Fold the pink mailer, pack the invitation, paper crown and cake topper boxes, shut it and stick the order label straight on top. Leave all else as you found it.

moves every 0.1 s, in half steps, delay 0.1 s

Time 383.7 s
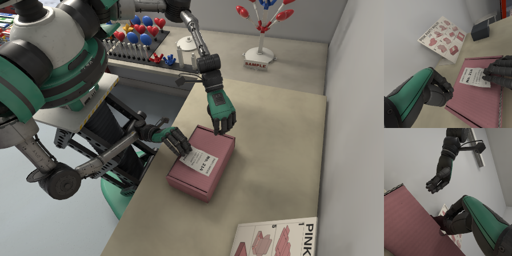C553 R476668353569535437543410497000t515542623i519553625m504552624r487548621l473550609e382649318 L503658360498599485468514594000t514458623i522449626m504449625r487450621l472447609e473601471

Rt501517493i500485493m500498499r501498499 L467534415
L470534419
L474534432
L481532448e501516450
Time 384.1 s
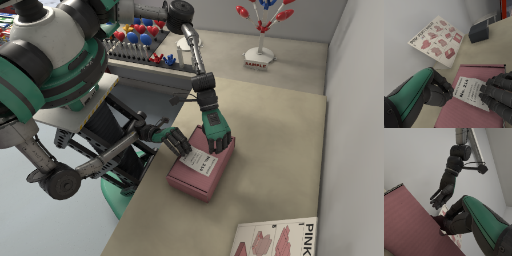C553 R476669352569535437543410496000t515542623i518553625m504552624r488548621l473550609e382649318 L497665344498599485469513594000t514458623i522449626m504449625r487450621l472447609e475607457

L488532468
L495532481
L498536495
L501530498500500500500
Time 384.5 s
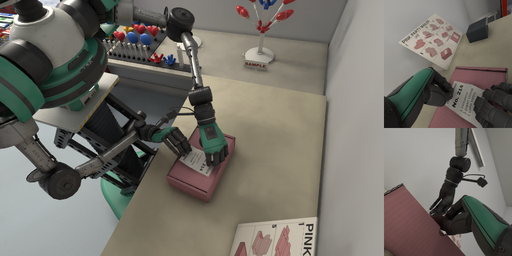C553 R476668352569535437543410497000t515542623i518553625m504552624r488548621l473550609e382649318 L495672339498599485469514594000t514458623i522449626m504449625r487450621l472447609e474610451

L502520501
Lt502491497i499506498m500501499
Lt502484494i499509496m500503498r500501500
Lt502483494
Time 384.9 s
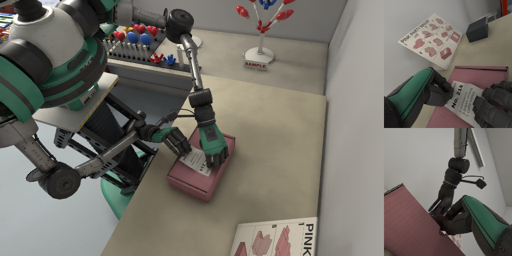C553 R476668353569535437542410497000t515542624i518553625m504552624r488548621l473550609e382649318 L495672339498599484469514594000t515456623i522449626m504449624r487450621l472447609e474610451

hold
R502498501t501509497i501492497m500499500r500499500
R503496499t500501500i500499500m500499500r500499500 Lt502486495i498510496
R504492500t500499500i500501500m500501500r500501500l500501500
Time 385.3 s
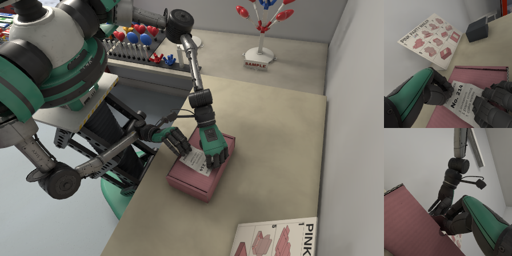C553 R476668353569535437542410497000t515541624i519553625m503552624r487548621l473550609e382649318 L495672339499599484469514594000t514454623i522448626m504449624r487451621l472447609e474610451

R505492498t500499500i499502500m500502500r500502500l500502500
R505494498t500498500i499502500m500503500r500503500l500503500
R505494498t500498500i499503500m500504500r500503500l500504500
R498496503t501492500i501507500m500508500r500508500l500510500
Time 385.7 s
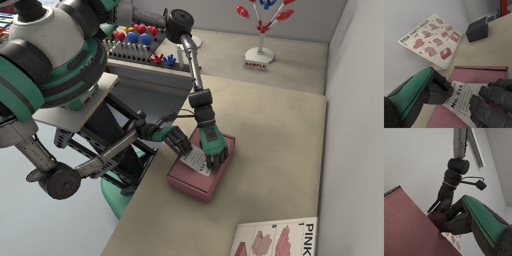C553 R477667353569535437542410497001t514539624i517555625m504555624r488551621l473553609e382649318 L495672339499599484469514594000t514454623i522448626m504449624r487451621l472447609e474610451

R490498510t501491500i502507500m500507501r500512500l500508500
R479500520t501492499m500505501l499509500
R470500529t500497498i502502500l500506500e493504508
R460500539t499500498l500504500
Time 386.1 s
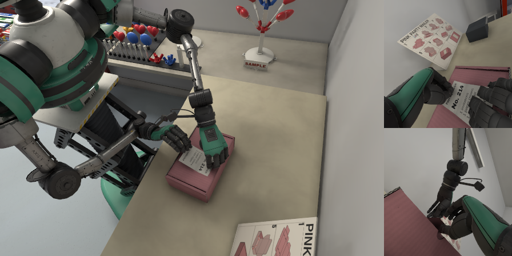C553 R474667355569535437542409497021t517526625i520562625m504562625r488562621l472564609e381649319 L495672339498599484469514594000t515453623i522447626m504449624r487451621l472447609e474610451

R453500547t498502499m500501500r500501500
R459498541t498504499
R479500518t499503500
Rt499503500
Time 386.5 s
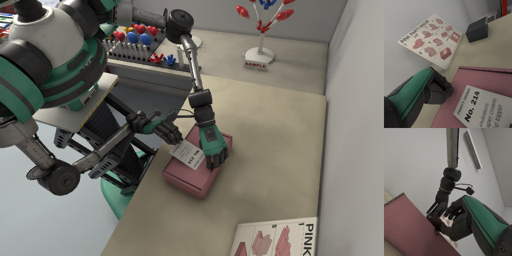C553 R466666362570535437542409497018t515529623i521562625m503563625r488563621l473565609e379650322 L495672339499599484469515594000t515453623i522447626m504449624r487451621l472447609e474610451

R503502499
Rt500502500
hold
Rt500501501
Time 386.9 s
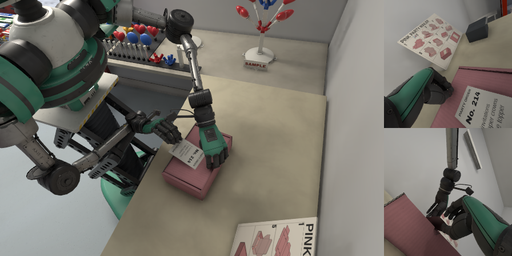C553 R466666362569535437542409497016t514531624i521562625m503563625r488563621l473565609e379650322 L495672339499599484469515594000t515453623i522447626m504449624r487451621l472447609e474610451

R504502497
R506502497
Rt501500500
hold
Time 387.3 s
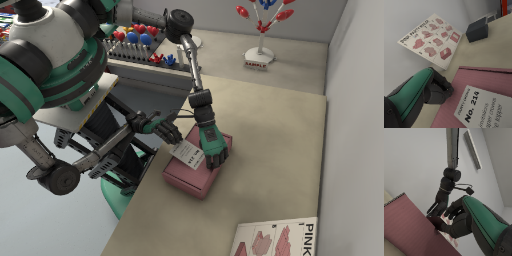C553 R467667361569535437542409497016t514531624i521562625m503563625r488563621l473565609e379650322 L495672339499599484469515594000t515453623i522447626m504449624r487451621l472447609e474610451

hold
R503502499i500498500m501497500r500498500l500497500
R504504497i500496500m501495500r500496500l500495500
R505506496i500495500m500495500r500496500l500495500
